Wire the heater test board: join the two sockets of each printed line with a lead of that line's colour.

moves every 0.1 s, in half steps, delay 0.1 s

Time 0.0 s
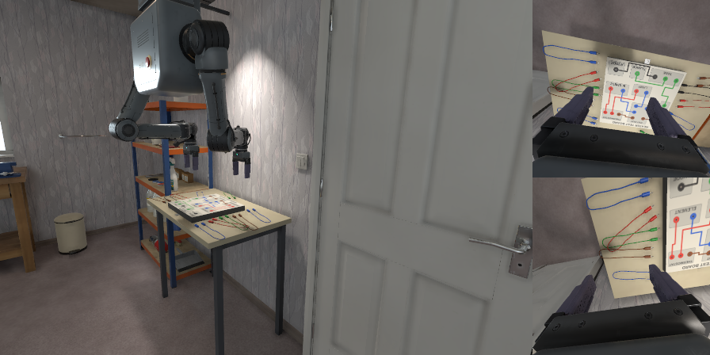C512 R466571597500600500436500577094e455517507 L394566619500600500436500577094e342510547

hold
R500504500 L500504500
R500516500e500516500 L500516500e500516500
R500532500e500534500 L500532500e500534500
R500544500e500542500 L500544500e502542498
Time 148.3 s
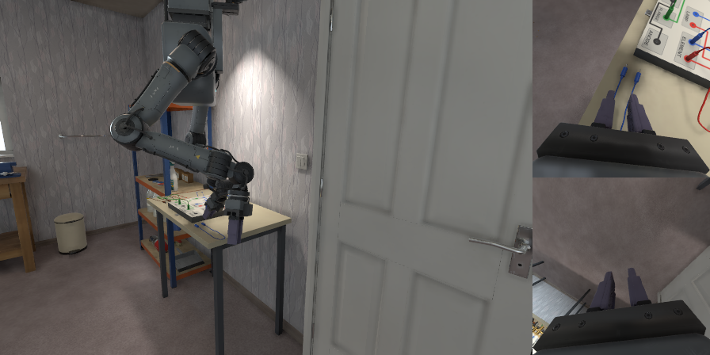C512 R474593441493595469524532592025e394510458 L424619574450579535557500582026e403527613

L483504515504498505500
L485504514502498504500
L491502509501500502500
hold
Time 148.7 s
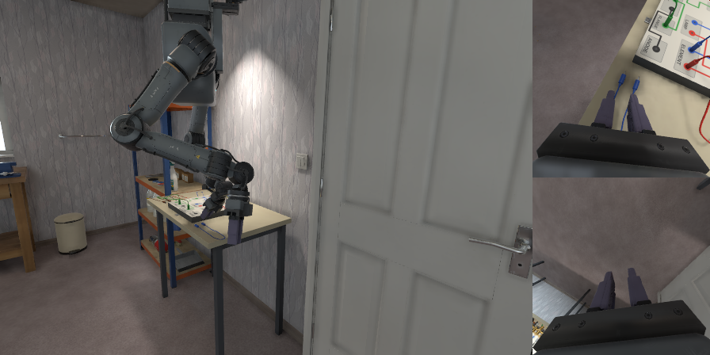C512 R474593441493595469524532592025e394510458 L420621577447577536556500583026e402526614

hold
hold
hold
L473514518503498505504
L447530533507498510500
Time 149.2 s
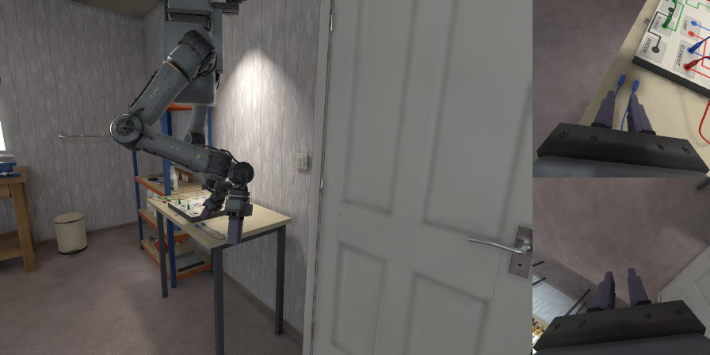C512 R474593441493595469524532592025e394510458 L420620577447577536556500583026e402526614

L439540539513500518500
L451546531516498523500
L473544518511498517500
L488538508506500508500
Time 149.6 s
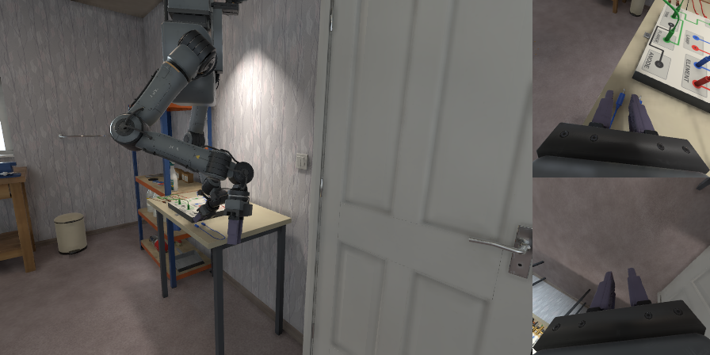C512 R474593441493595469524532592025e394510458 L410628584439568541556500583030e403527609

L495528504502500504500
L500520500
L500512500500500500500
hold
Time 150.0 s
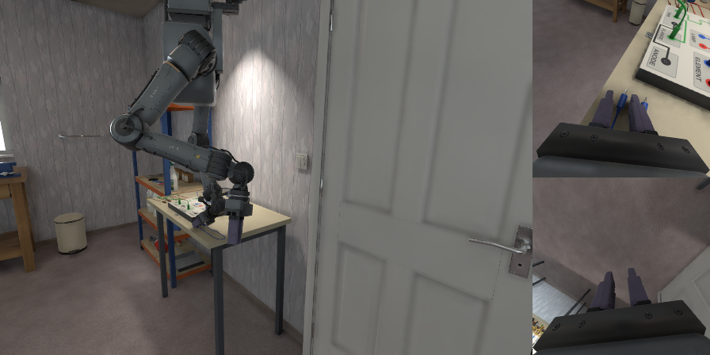C512 R474593441493595469524532592025e394510458 L407636586434562543555500583030e410528602

hold
hold
L501500502500500500471
hold
hold
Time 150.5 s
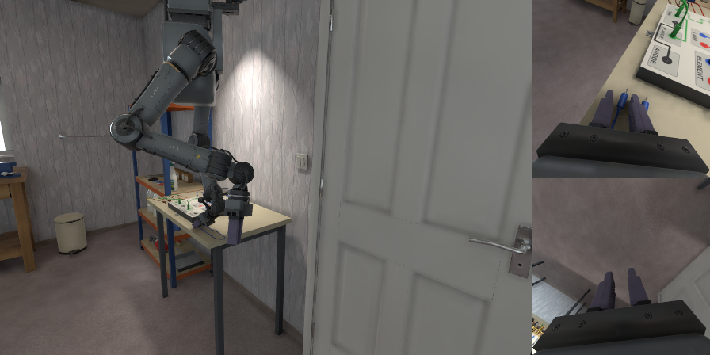C512 R474593441493595469524532592025e394510458 L407636586434562543555500583030e411528601

hold
hold
hold
hold
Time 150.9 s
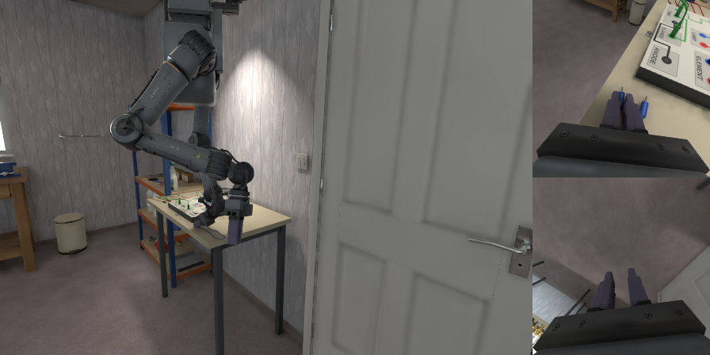C512 R474593441493595469524532592025e394510458 L407636586434561544555500583011e411528601

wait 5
L498496501
L491472504
L481446511499500498500
L467436523496500491500
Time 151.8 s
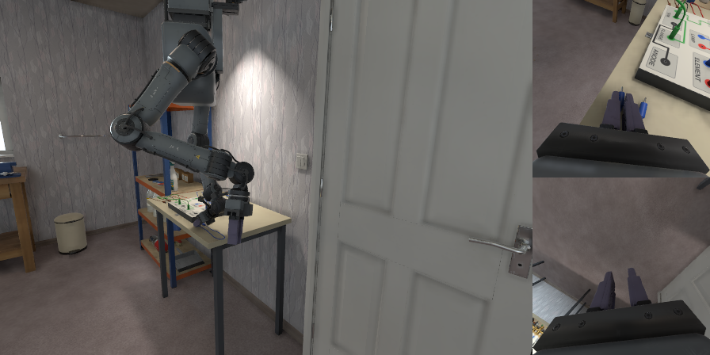C512 R474592441493595469524532592025e394510458 L407634586434562543555500583011e407527604

L459434529489500483500
L448434534484502477500
L439436539482506473500
L436440547479510470500
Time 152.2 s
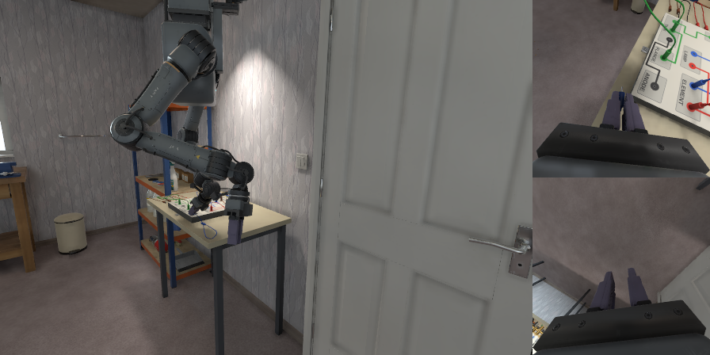C512 R474593441493595469524532592025e394510458 L400621591441571539555500583011e388520625

L439446552475516468500
L447452559473520467500
L459458567468522467500e550420638
L473466578466522468500
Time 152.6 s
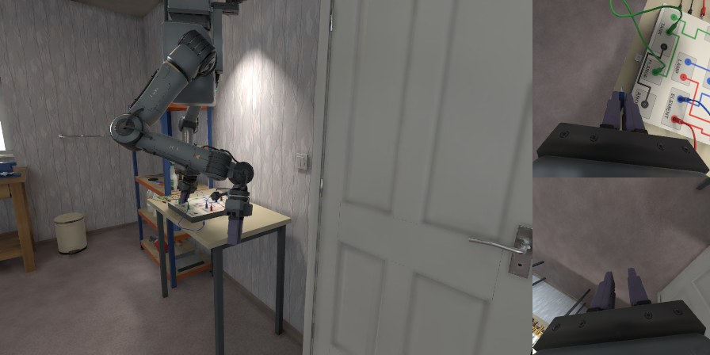C512 R474593441493595469524532592025e394510458 L385607603467590529565499576011e384504657

L484474586467524469500
L500484591467526469500
L512490592464526471500
L515496590463526474500
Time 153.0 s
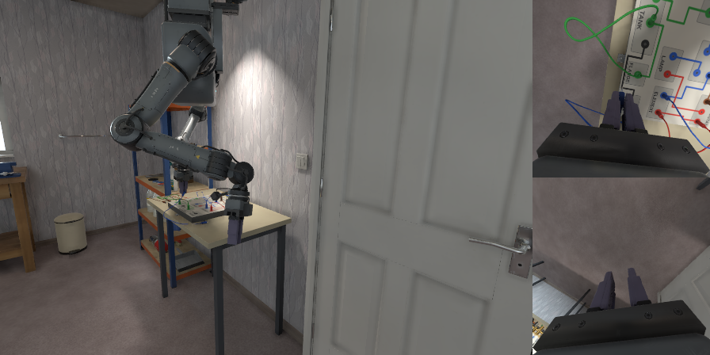C512 R474593441493595469524532592025e394510458 L381601619491599511576500565011e393483679

L516498588462526476500
L515500582461528479500
L515500575460530482500
L514502565461530484500
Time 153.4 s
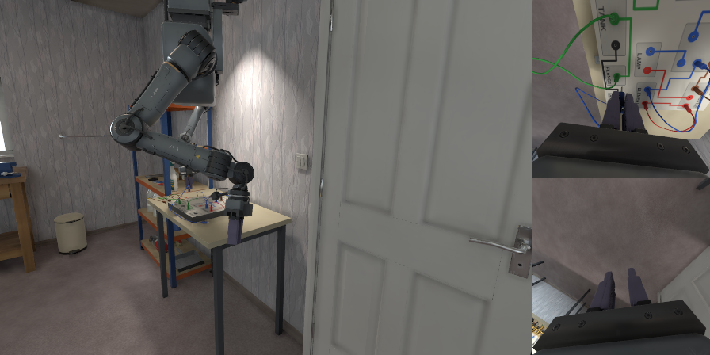C512 R474593441493595469524532592025e394510458 L385600642511597478589500545011e400468688

L512504556460532486500
L511508550462534490500
L511514546465536493500
L510534535476536496500
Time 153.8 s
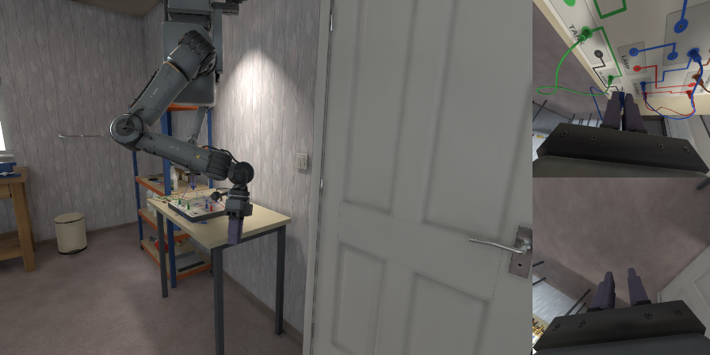C512 R474593441493595469524532592025e394510458 L387601654512586451597500524011e402468689

L508560521488532499500
L505568506496524502500
L503560501
L500546500
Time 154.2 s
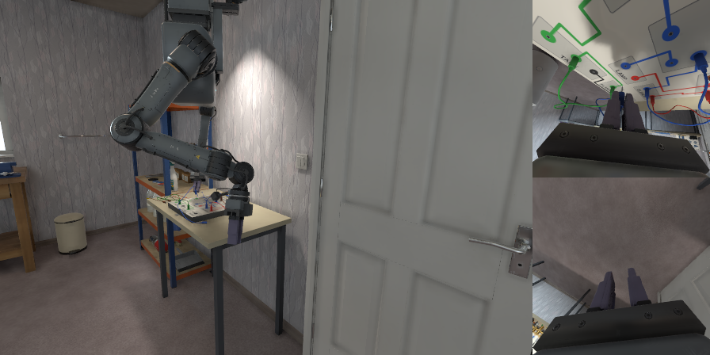C512 R474593441493595469524532592025e394510458 L389613661499577437600500498011e405481684

L497530499502500499500
L499518498
hold
hold
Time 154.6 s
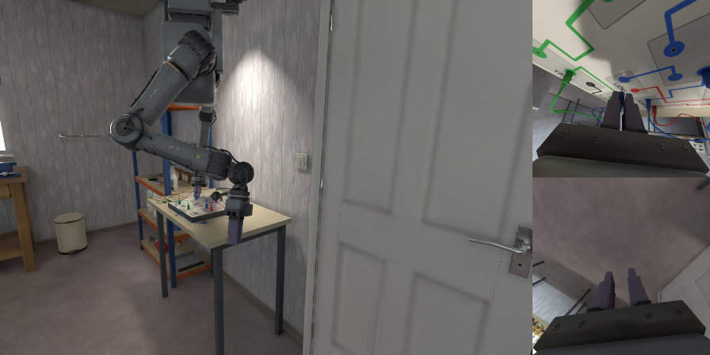C512 R474593441493595469524532592025e394510458 L389620661498578437600500497011e405489680

hold
hold
hold
hold
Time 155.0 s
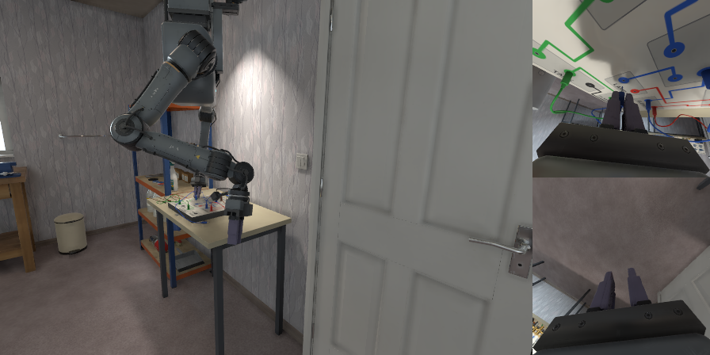C512 R474593441493595469524532592025e394510458 L389620661498578437600500497011e405489680

hold
L501508502
L502516504
L503518501
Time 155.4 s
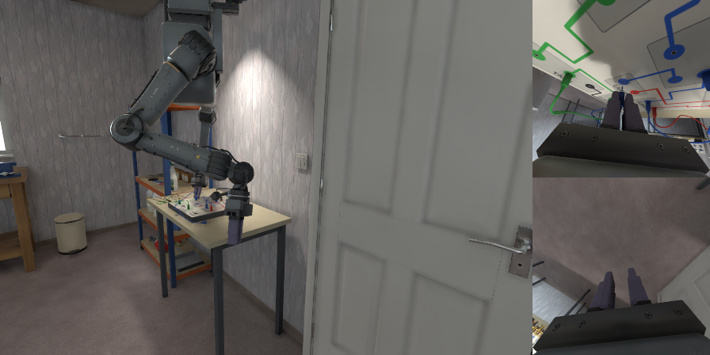C512 R474593441493595469524532592025e394510458 L389621661498578437600500497011e405490679

L500516500
L498514501
L500512500
hold
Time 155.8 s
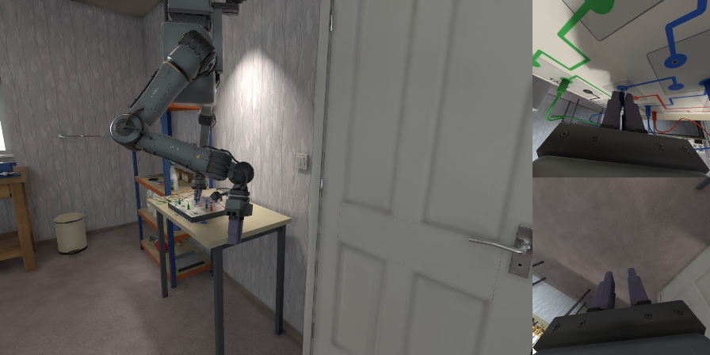C512 R474593441493595469524532592025e394510458 L389624661498578437600500497011e405494676

hold
hold
L502512499504500500500
L504518498
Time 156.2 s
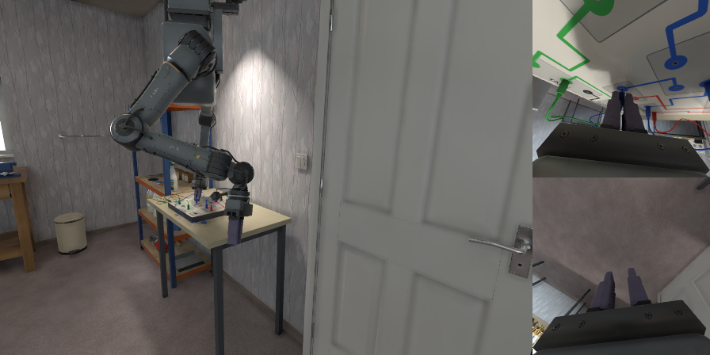C512 R474593441493595469524532592025e394510458 L389625662498578437600500497010e405495676

L504520500504500500500
L506522499
L505520497
hold
